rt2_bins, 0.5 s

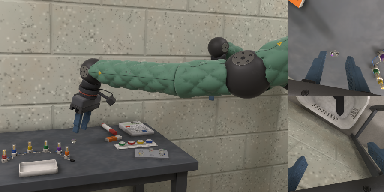R 726 -141 963, 0 0 -100, 0 100 0, 110. L 1090 339 882, 26 0 -97, 0 100 0, 36. Camera 459 1209 1191, 40 -90 -18, -91 -42 3

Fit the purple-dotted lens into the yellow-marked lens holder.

0 128 128 128 128 128 128 0 137 128 116 130 120 128 172
